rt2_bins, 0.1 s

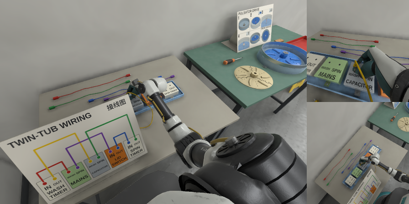R 581 -235 64, 15 58 -80, 98 -20 3, 0, tips 18 36 124, 16 57 125, 7 45 63, -10 43 56, -22 42 51. Base. Camera 55 -47 677, 53 -36 -77, -56 -83 0

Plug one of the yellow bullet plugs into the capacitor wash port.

0 128 128 128 127 128 122 255 129 129 127 128 128 128 128 128 128 128 128 128 128 128 128 128 128 128
